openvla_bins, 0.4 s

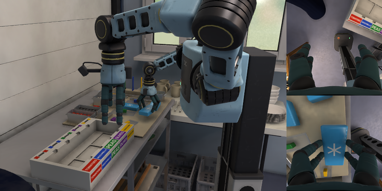R 28 70 1526, -1 95 31, 88 16 -44, 52, tips 19 -34 130, 19 34 131, -19 34 131, -19 -34 131. L -80 41 763, -1 95 31, -1 -31 95, 112, tips 19 66 131, 19 -66 131, -19 -66 131, -19 66 131. Base. Camera 619, 1 -95 -32

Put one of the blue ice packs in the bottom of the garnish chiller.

91 125 61 129 124 126 84 128 128 128 128 128 128 128 128 128 128 128 128 128 128 128 128 128 128 255 128 128 128 128 128 128 128 128 128 128 128 128 128 128 128
